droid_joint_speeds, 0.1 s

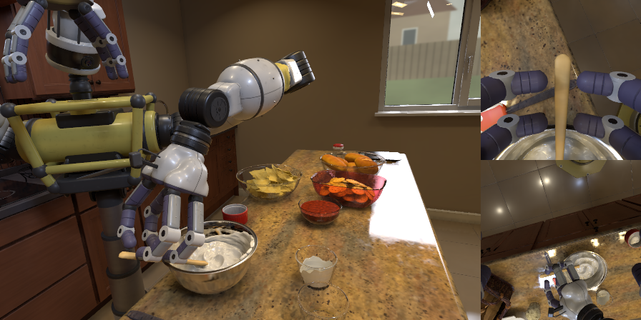R joints 144 -2 -93 67 -37 105 124, 450 128 523, 0 0 -100, -67 74 0, 202, tips 29 -117 235, 29 116 235, -29 116 235, -29 -116 235. L joints -46 124 50 113 -64 48 -100, 705 295 139, 31 -44 -84, -82 -58 0, 33, tips 29 30 211, 29 -28 211, -29 -29 211, -29 29 211. Torso joints 593. Camera 1236 432 471, -96 13 -26, 15 99 -6

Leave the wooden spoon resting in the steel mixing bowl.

[0.00, 0.00, 0.00, 0.02, 0.00, -0.01, 0.01, 0.00, 0.000, 0.000, 0.000, 0.000, 0.000, 0.000, 0.000, 0.000, 0.000, 0.000, 0.000, 0.000, 0.20, -0.20, 0.10, 0.02, 0.12, 0.32, -0.08, 0.57, 0.000, 0.158, 0.076, 0.000, -0.087, 0.006, 0.000, -0.085, 0.005, 0.000, 0.102, 0.010, 0.007]
